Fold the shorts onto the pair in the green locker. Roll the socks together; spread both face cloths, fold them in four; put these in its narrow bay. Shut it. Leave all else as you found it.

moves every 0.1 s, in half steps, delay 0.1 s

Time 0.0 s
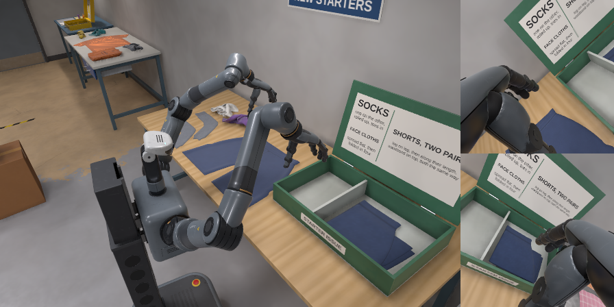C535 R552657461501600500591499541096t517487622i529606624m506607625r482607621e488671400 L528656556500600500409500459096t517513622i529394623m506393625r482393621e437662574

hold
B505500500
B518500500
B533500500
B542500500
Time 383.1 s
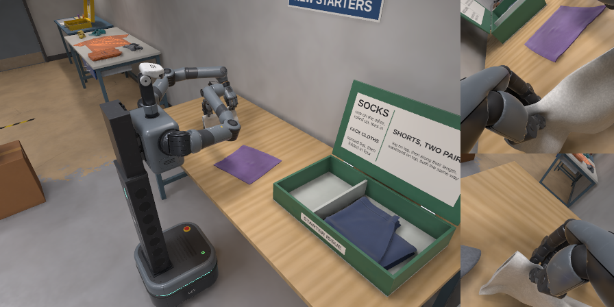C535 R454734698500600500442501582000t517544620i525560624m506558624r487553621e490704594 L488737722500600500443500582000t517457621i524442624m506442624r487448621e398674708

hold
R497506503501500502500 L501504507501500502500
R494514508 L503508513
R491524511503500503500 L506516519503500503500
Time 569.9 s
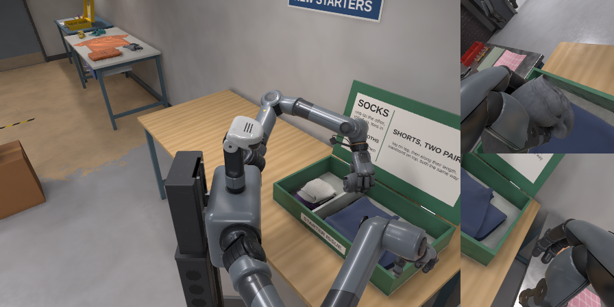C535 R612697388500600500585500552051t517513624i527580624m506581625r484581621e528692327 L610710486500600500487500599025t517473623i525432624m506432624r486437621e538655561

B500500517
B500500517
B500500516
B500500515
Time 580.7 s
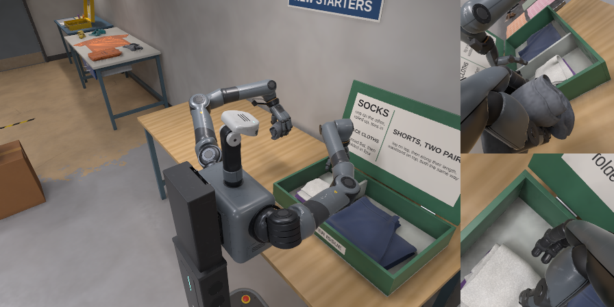C535 R606737549455584468568555549051t517513624i527580624m506581625r484581621e589696464 L551710592500600500435500576025t516473623i525432624m506432624r486437621e460660574

R498558510497506503500 L499498508
R498544507500504503500 L500498506
R498528504 L500500506
R500516500500502500500
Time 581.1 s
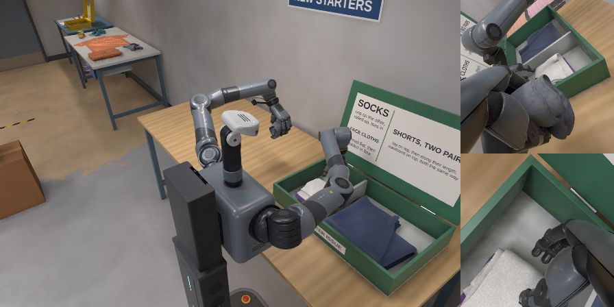C535 R606746550453582468568557546051t517513624i527580624m506581625r484581621e586699466 L551710594500600500435500576025t517473623i525432624m506432624r486437621e460660574

R500512500
hold
hold
hold
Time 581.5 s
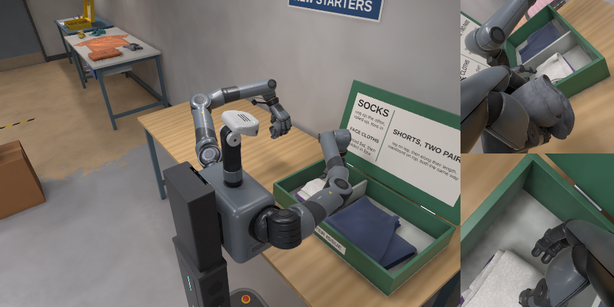C535 R606748550453582469568557546051t517513624i527580624m506581625r484581621e586700466 L551710594500600500435500576025t516473623i525432624m506432624r486437621e460660574

R500502500
R499506498498500501500
R499510498
R500512500
R500512500
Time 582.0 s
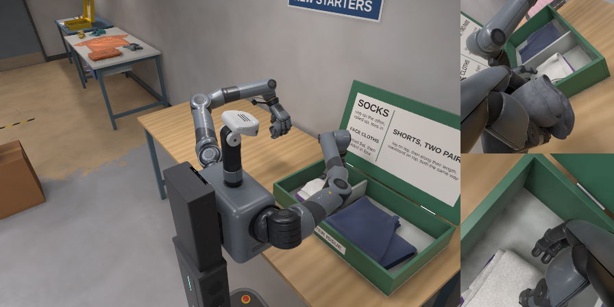C535 R605750550452582468568558545051t517513624i527580624m506581625r484581621e585701467 L551710594500600500435500576025t517473623i525432624m506432624r486437621e460660574

R499510498
R499510498e503500497
R499510498e503500497
R499510498e503502497
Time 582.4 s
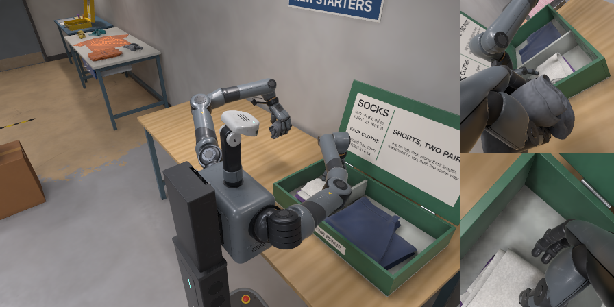C535 R605752550452582468568558545051t517513624i527580624m506581625r484581621e585701467 L551710594500600500435500576025t517473623i525432624m506432624r486437621e460660574

R499512498
R499512498
R499512498
R499510498
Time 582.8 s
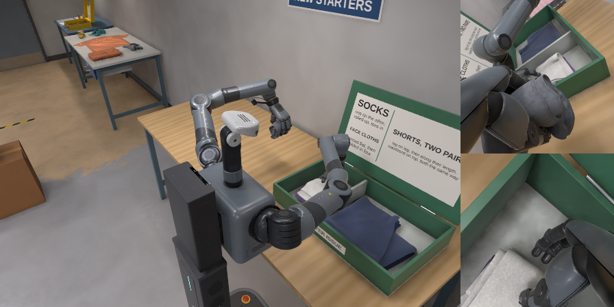C535 R605755550452582468568558545051t517513624i527580624m506581625r484581621e586702466 L551710594500600500435500576025t517473623i525432624m506432624r486437621e460660574

R499510498
R497512500
R496512498
R497510497m500499500r500499500
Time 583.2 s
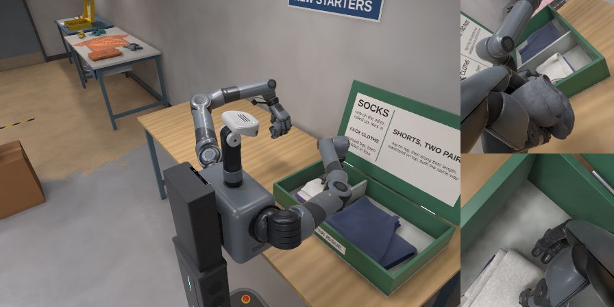C535 R604758550452582468568558545051t517513624i527580624m506581625r484581621e586704466 L551710594500600500435500576025t517473623i525432624m506432624r486437621e460660574

R497508497
R493506495t500501500
R491504492t500501500
R491504492i500499500
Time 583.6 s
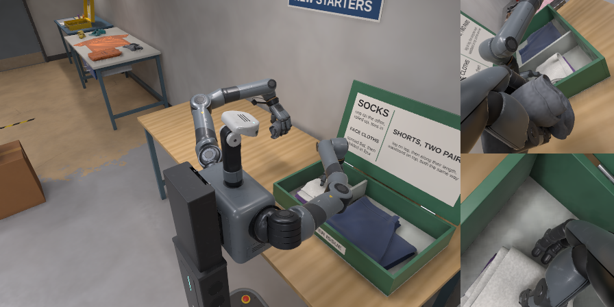C535 R603759549452582468568558545051t517513624i527580624m506580625r484580621e587705464 L551710594500600500435500576025t516473623i525432624m506432624r486437621e460660574

R492502494
R490500495
R489500493
R489500493
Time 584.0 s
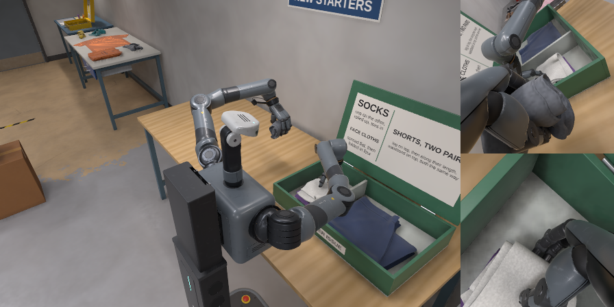C535 R601759548452582468568557545050t517513624i527580624m506580625r484580621e588707462 L551710594500600500435500576025t516473623i525432624m506432624r486437621e460660574

R492500494
Rt500501500
R496500498
hold
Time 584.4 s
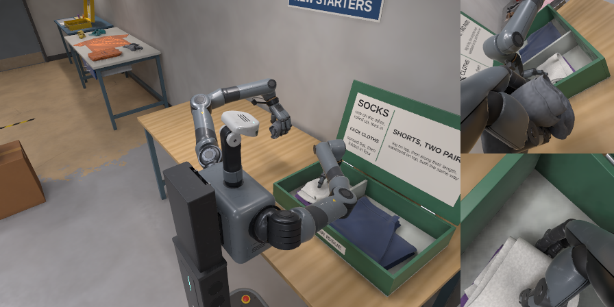C535 R600759547452582468568558545050t517514624i527580624m506580625r484580621e589707461 L551710594500600500435500576025t517473623i525432624m506432624r486437621e460660574

R499500498
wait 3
R500496500t500504500i500496500m500495500r500495500
R501492502t500506500i500497500m500498500r501494500
R503490503t501512498i500494499m500497499r501494500
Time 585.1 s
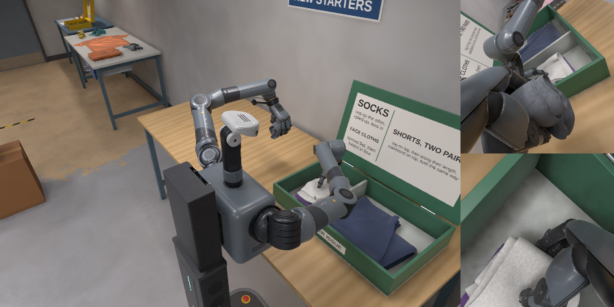C535 R600759547452582468568558545045t517516624i526578624m506578625r485578621e589707461 L551710594500600500435500576025t517473623i525432624m506432624r486437621e460660574

R503492503t501516497i499491499m500496499r500495500
R503492500t501514497i499491499m500495499r500496500
R503492500t501510498i499493499m500495499r500496500
R503490500t500507499i500494500m500495500r500495500
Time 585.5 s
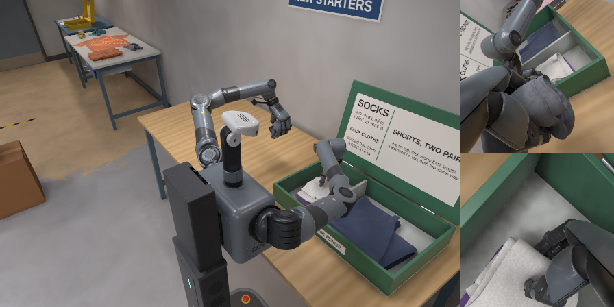C535 R601757547452582468568558545023t518531621i526568623m506573624r485572621e589706461 L551710594500600500435500576025t517473623i525432624m506432624r486437621e460660574

R501490502i500496500m500495500
R504492502t500505499i500496499m500495500r500496500
R504494502t500505499i500495499m500495500r500496500
R504496502t501505499r500496500
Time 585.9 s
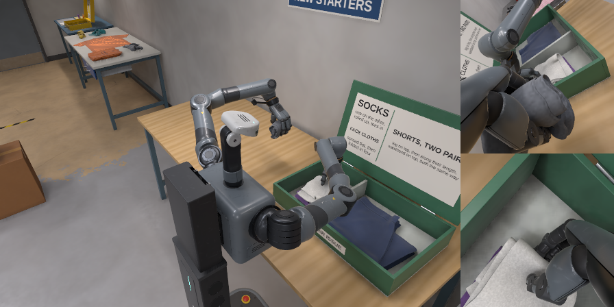C535 R601756548452582468568558545013t518536621i525564623m506567623r486566621e589705462 L551710594500600500435500576025t516473623i525432624m506432624r486437621e460660574

R505496503t501505499i500496500m500497500r500497499
Rt501506498i500495499m500497499r500497499
Rt500507498m500497499r500497500
Ri500495499r500497500
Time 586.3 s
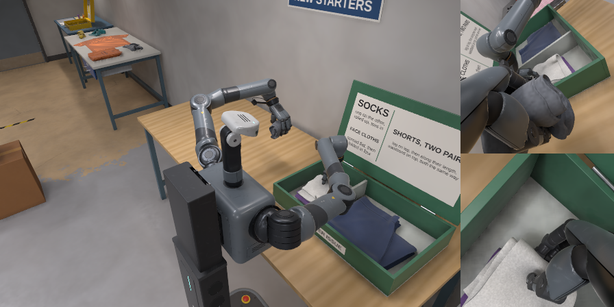C535 R602755548452582468568558545010t518537621i525562623m506564623r486562621e588704463 L551710594500600500435500576025t516473623i525432624m506432624r486437621e460660574

hold
Rt501507498m500497500
Ri500495499r500499500
Rt501508498
Ri500494499r500498500
Rt501509497m500497499
R500496500m500496499
R500492500t501510497i499494498r500499500
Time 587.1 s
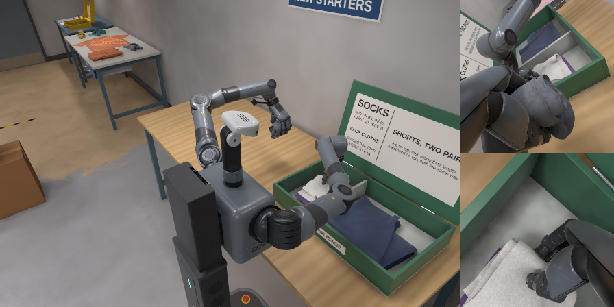C535 R602755548452582468568558545008t517537622i525561624m506562624r486559621e588704463 L551710594500600500435500576025t517473623i525432624m506432624r486437621e460660574

R500486500r500499500
R499484498i499493498
R499482498m500496499r500499500
R499482498502502499500r500499500
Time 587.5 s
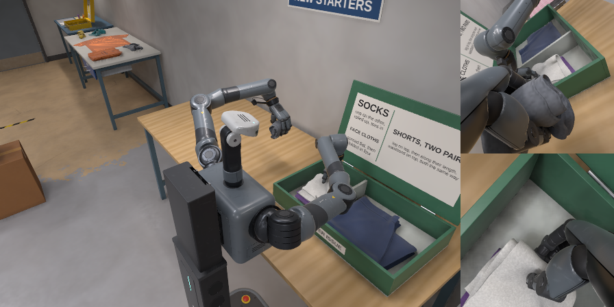C535 R602752548452582468568558545008t517537622i525560624m506562624r486558621e589703463 L551710594500600500435500576025t516473623i525432624m506432624r486437621e460660574

R497482500t501511497
R496484498500500500500r500499500
R495484497i499493498m500496499
R495484497t501511496r500498500
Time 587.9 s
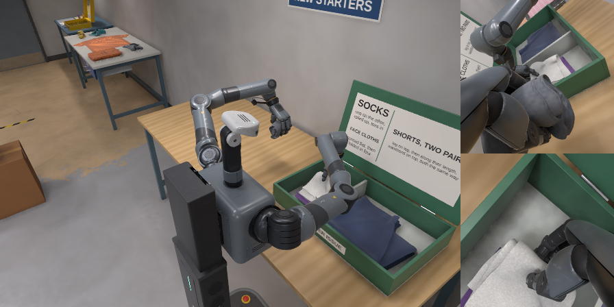C535 R601749548452582469569557545007t517537622i525560624m506561624r487557621e590702462 L551710594500600500435500576025t516473623i525432624m506432624r486437621e460660574

R496488495i499492497
R497492497t501512496m500495498
R499496498
R499496498
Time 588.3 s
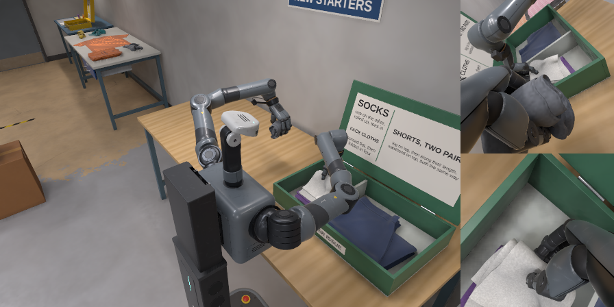C535 R600746547452582469569557545007t517537622i525560624m506561624r487556621e590702461 L551710594500600500435500576025t516473623i525432624m506432624r486437621e460660574

hold
hold
R500500500
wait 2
R499494498
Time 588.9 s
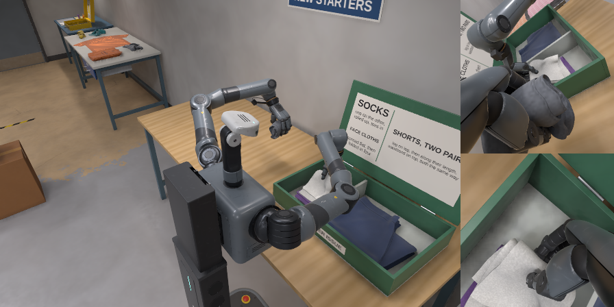C535 R600746547452582469569557545007t518537622i525560624m506561624r487556621e590702461 L551710594500600500435500576025t516473623i525432624m506432624r486437621e460660574

R499488498500500503500
R497480497498500504500
R495478497498498504500
R492476496498498504500
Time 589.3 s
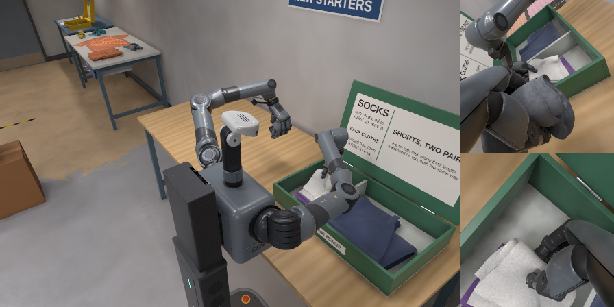C535 R600743547451581468568559545007t518537622i525560624m506561624r487556621e590700461 L551710594500600500435500576025t516473623i525432624m506432624r486437621e460660574

R491478492495500504500
R489478491495500504500
R489480491497500505500
R487482490498500507500e506488495
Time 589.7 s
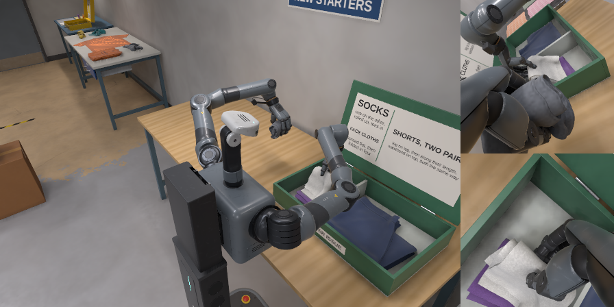C535 R598739545449579466566562543007t518537622i525560624m506561624r487556621e590699461 L551710594500600500435500576025t517473623i525432624m506432624r486437621e460660574

R485484489495500507500
R484488487495498507500
R483494486495498507500
R484504487495500507500
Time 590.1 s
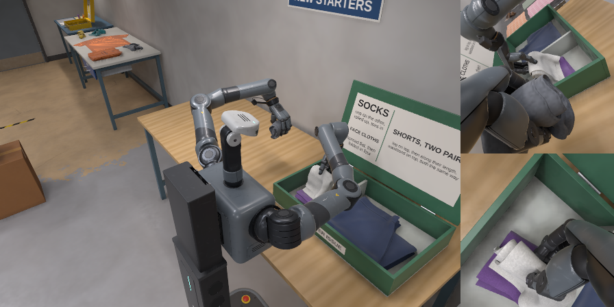C535 R594736543445575463562566542007t518537623i525560624m506561624r487556621e592698460 L551710594500600500435500576025t517473623i525432624m506432624r486437621e460660574

R485510489497500505500e505504493
R489512493498500504500e506494495
R493510495e506492498
R495506497498500501500e502498496
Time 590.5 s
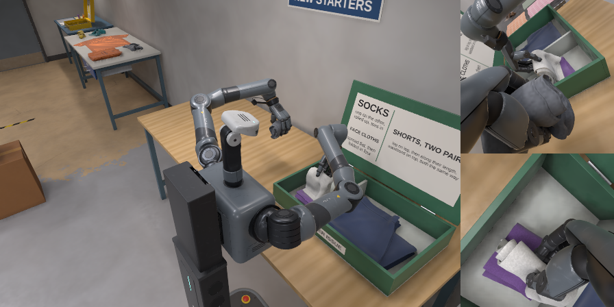C535 R591738541443572462560569540007t518537623i525560624m506561624r487556621e593698459 L551710594500600500435500576025t517473623i525432624m506432624r486437621e460660574

Re500500497
R499502498
hold
R500500500
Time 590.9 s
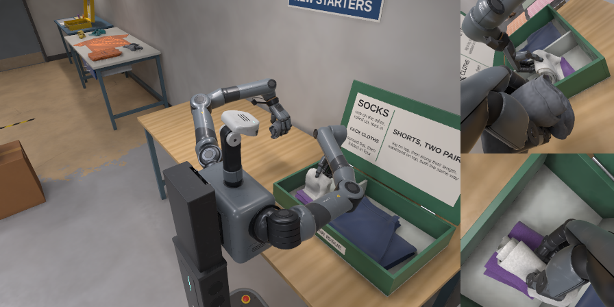C535 R591738540442572461560569540007t518537623i525560624m506561624r487556621e593698458 L551710594500600500435500576025t516473623i525432624m506432624r486437621e460660574

hold
R500498500
R500492500
R499486498
R497478497
R497472497
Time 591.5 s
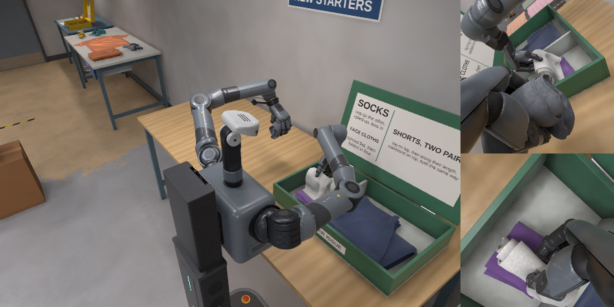C535 R591737540442572461560569540007t518537623i525560624m506561624r487556621e593697458 L551710594500600500435500576025t516473623i525432624m506432624r486437621e460660574

R496470495e505476496
R492472494e508466491
R489472491500502500500e509470489
R488474489e508476491
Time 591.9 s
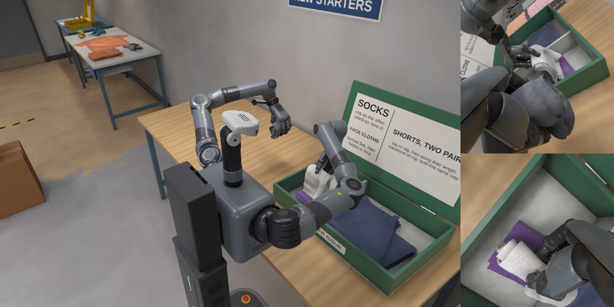C535 R589731539442572462560569540007t518537623i525560624m506561624r487556621e594691457 L551710594500600500435500576025t517473623i525432624m506432624r486437621e460660574

R484478487e508476485 Le500496500
R480484486e510482484
R479492484e510494487
R476498484e509504482
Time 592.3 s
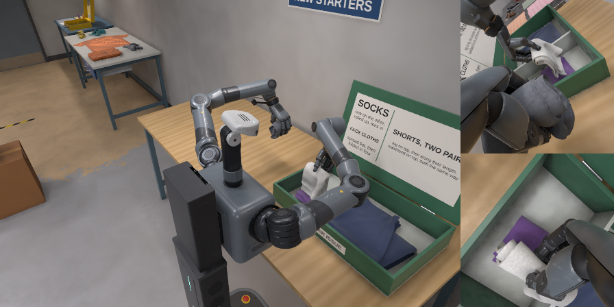C535 R586726536442572462560569539007t517537623i525560624m506561624r487556621e596687453 L551709594500600500435500576025t517473623i525432624m506432624r486437621e460659574

R475502482e509504482 Le502504499
R476500484
R477502482
R477510482
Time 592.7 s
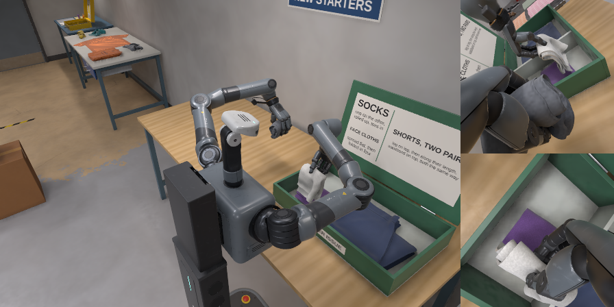C535 R581727533442572462560569539007t517537623i525560624m506561624r487556621e598688450 L551710594500600500435500576025t517473623i525432624m506432624r486437621e461659574

R483516489
R488522492
R492526494
R495528497
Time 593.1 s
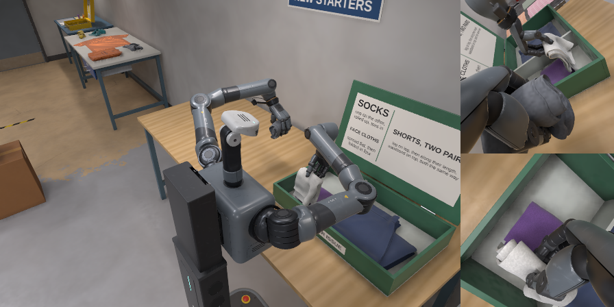C535 R577731530442572462560569539007t517537623i525560624m506561624r487556621e599691448 L551710594500600500435500576025t517473623i525432624m506432624r486437621e461659574

R501528502
R508528506
R515524508
R516520510
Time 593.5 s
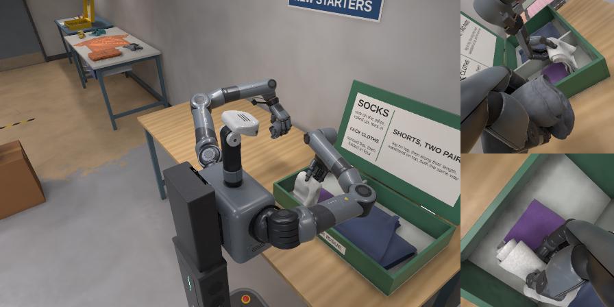C535 R578737531442572462560570539007t518537623i525560624m506561624r487556621e599694448 L551710594500600500435500576025t517473623i525432624m506432624r486437621e461659574

R512514508
R510510505
R505504503
R504502502
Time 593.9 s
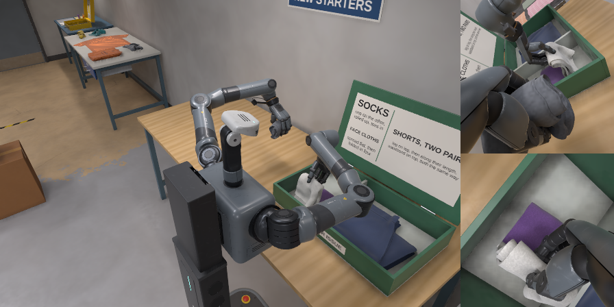C535 R581740533442572462560570539007t517537623i525560624m506561624r487556621e598695449 L551710594500600500435500576025t517473623i525432624m506432624r486437621e460659574

hold
hold
hold
R500500500
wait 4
R504502502
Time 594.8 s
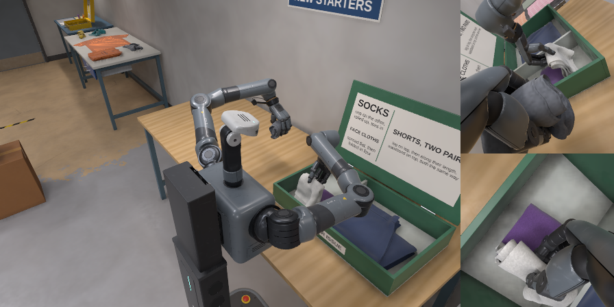C535 R581740533442572462560569539007t518537623i525560624m506561624r487556621e598695450 L551710594500600500435500576025t517473623i525432624m506432624r486437621e461659574

R508506504
R512512508
R516514510502498499500
R517514511
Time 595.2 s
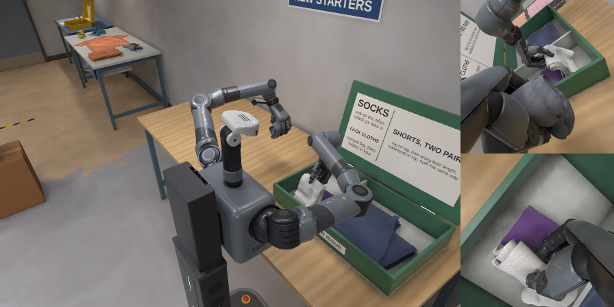C535 R584742534442572462560569540007t518537623i525560624m506561624r487556621e597695451 L551710594500600500435500576025t516473623i525432624m506432624r486437621e461659574

R517516511502500499500
R517516511
R517516511
R517514511502500499500
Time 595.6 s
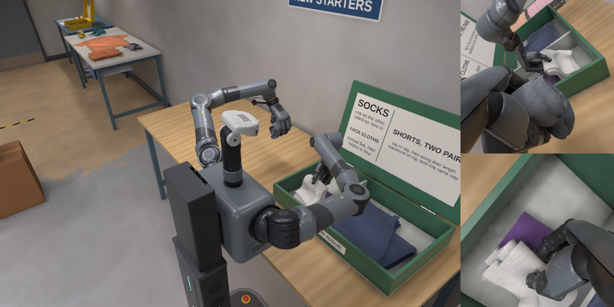C535 R587745537443573462560569540007t518537623i525560624m506561624r487556621e596696453 L551710594500600500435500576025t517473623i525432624m506432624r486437621e461659574

R517514511502500496500
R516516510
R516516510503500497500
R517516511503500497500
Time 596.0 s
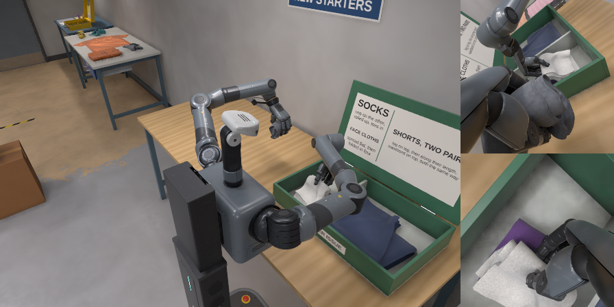C535 R591749540444574463562567541007t518537623i525560624m506561624r487556621e594697456 L551710594500600500435500576025t517473623i525432624m506432624r486437621e460659574

R517514511
R517514511502500496500
R517514511
R517514511503500497500
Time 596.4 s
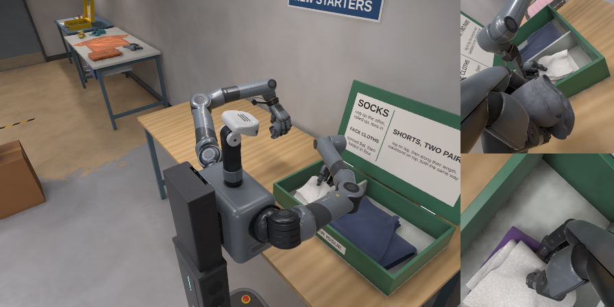C535 R595752542446576464563565542007t518537623i525560624m506561624r487556621e593698458 L551710594500600500435500576025t517473623i525432624m506432624r486437621e461659574

R516512510505500496500
R514510507
R508506506
R505504503
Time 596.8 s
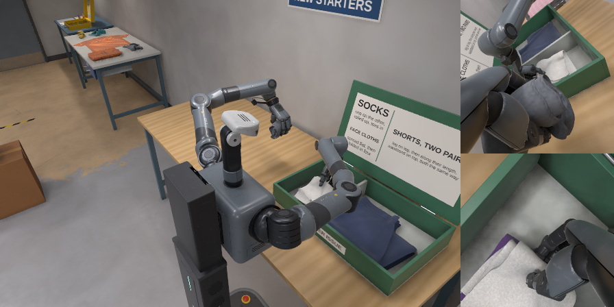C535 R598754544447577465564564543007t518537623i525560624m506561624r487556621e591699460 L551710594500600500435500576025t516473623i525432624m506432624r486437621e461659574

R503502503
hold
hold
hold
R497496497500500497500t501510497i499493498m500496499
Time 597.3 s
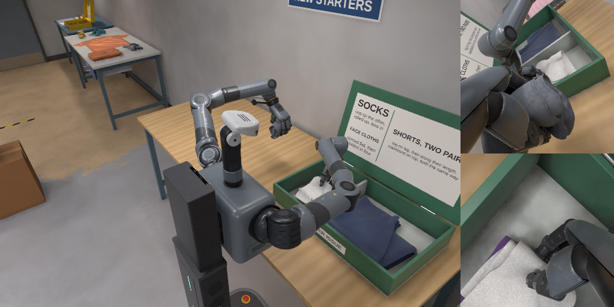C535 R598755544447577465564564543007t518537623i525560624m506561624r487556621e591699460 L551710594500600500435500576025t516473623i525432624m506432624r486437621e461659574

R495494494t500503498i500497499m500499499r500503500
R496494495t499492501i500505501m500505500r499509500
R497496497502502499500t499494501i500503500m500502500r499507500
R501496502t499488501i501509500m500508500r499510500
